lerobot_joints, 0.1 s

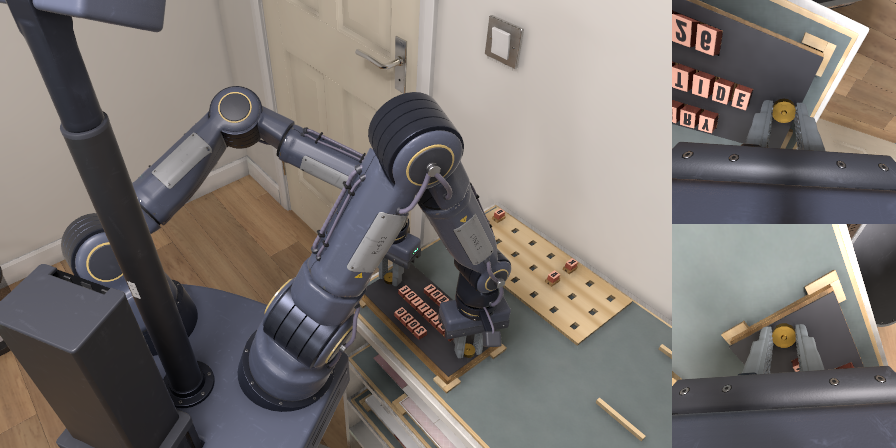R joints 10 15 -40 128 -9 25 105, 248 -416 50, 0 0 -100, -58 82 0, 24. L joints -29 78 45 74 -62 72 -106, 361 -222 51, 0 0 -100, 25 97 0, 23. Torso joints 503. Base. Camera -423 -508 984, 65 33 -68, 41 -91 -5
{"right_j1.pos": 10.0, "right_j2.pos": 14.8, "right_j3.pos": -40.1, "right_j4.pos": 128.3, "right_j5.pos": -9.3, "right_j6.pos": 25.4, "right_j7.pos": 104.7, "right_grip.pos": 22, "left_j1.pos": -28.6, "left_j2.pos": 78.5, "left_j3.pos": 44.6, "left_j4.pos": 74.4, "left_j5.pos": -62.0, "left_j6.pos": 71.8, "left_j7.pos": -106.1, "left_grip.pos": 21, "t1.pos": 503.3, "forward.pos": 0.0, "left.pos": 0.0, "turn_left.pos": 0.0}

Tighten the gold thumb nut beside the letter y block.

{"right_j1.pos": 10.1, "right_j2.pos": 14.8, "right_j3.pos": -40.1, "right_j4.pos": 128.3, "right_j5.pos": -9.2, "right_j6.pos": 25.4, "right_j7.pos": 104.7, "right_grip.pos": 0, "left_j1.pos": -28.6, "left_j2.pos": 78.6, "left_j3.pos": 44.8, "left_j4.pos": 74.3, "left_j5.pos": -62.1, "left_j6.pos": 72.0, "left_j7.pos": -107.1, "left_grip.pos": 0, "t1.pos": 503.4, "forward.pos": 0.0, "left.pos": 0.0, "turn_left.pos": 0.0}
